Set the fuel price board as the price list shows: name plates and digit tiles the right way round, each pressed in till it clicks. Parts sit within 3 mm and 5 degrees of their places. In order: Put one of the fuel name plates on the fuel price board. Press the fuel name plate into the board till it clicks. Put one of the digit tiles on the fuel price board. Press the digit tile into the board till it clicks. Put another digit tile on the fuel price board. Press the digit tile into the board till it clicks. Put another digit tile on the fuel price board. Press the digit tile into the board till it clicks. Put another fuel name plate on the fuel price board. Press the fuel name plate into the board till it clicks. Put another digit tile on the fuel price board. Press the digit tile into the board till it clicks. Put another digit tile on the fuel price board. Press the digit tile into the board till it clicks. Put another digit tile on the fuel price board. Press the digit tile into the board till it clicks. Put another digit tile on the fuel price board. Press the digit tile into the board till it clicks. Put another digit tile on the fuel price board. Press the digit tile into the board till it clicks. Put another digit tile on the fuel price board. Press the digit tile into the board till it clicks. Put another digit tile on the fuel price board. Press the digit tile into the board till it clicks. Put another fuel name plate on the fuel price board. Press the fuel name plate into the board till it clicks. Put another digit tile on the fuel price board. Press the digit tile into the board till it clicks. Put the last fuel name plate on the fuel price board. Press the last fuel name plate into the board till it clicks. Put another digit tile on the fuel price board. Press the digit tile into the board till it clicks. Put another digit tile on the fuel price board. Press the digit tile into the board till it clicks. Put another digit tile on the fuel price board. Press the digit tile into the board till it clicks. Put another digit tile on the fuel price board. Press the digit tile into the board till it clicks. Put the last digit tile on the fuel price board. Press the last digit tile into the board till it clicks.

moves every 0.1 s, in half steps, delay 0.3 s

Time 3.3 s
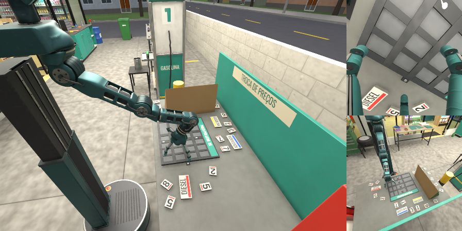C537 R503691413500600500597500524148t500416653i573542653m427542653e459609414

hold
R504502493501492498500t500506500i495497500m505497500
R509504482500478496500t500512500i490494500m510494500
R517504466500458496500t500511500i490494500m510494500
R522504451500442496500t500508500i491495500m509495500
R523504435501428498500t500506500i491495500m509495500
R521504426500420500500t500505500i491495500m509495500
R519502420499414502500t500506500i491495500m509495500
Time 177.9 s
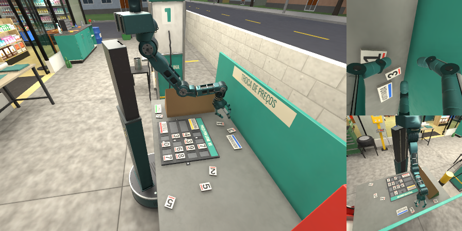C537 R596686494553583485576445466059t500462652i533519652m468519652e512630497

R478512496532578503500
R478510496532578503500
R480508496534578504500
R480508496534576506500
R482508496531574507500
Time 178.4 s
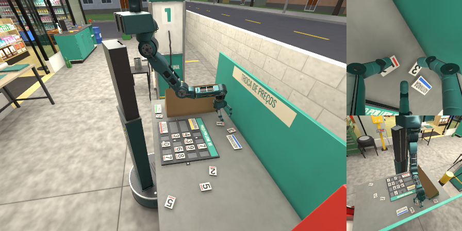C537 R591689492536590478536464414059t500462652i533519652m468519652e511631495

R486508498527568509500
R490508497525562509500
R492508497521554510500
R494508497519548512500
R498508500515544512500
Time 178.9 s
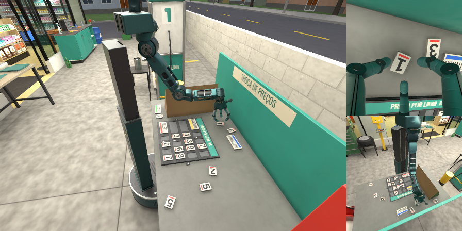C537 R586691492518597485476490404059t500462652i533519652m468519652e506634492

R500508500513542509500
R500506500511536509500
R500504500509528507500
R502504500508520505500
R500504500504512504500
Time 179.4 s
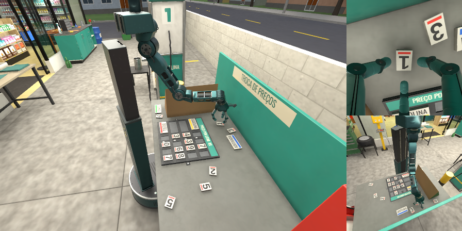C537 R585693492504600496439499421059t500462652i533519652m468519652e507633490

R500500500502506502500
R500500500
hold
hold
R498524500
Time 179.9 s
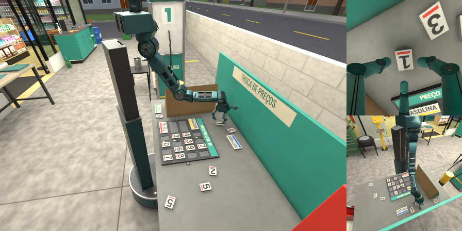C537 R585694492500600500429500429059t500462652i533519652m468519652e508633490

R498544500
R498546500
R502532500
R502518502
R500506500
hold
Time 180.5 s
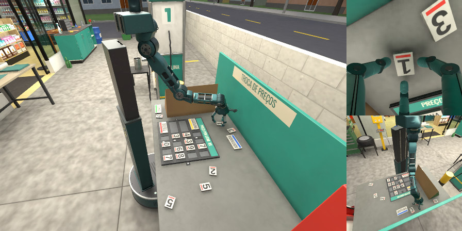C537 R585701492500600500429500429059t500462652i533519652m468519652e508632490

Rt500502500i498499500m502499500
Rt500508500i493496500m507496500
Rt500501500i498499500m501499500
Rt500504499i494496499m506497499
Rt500504500i497498500m503499500
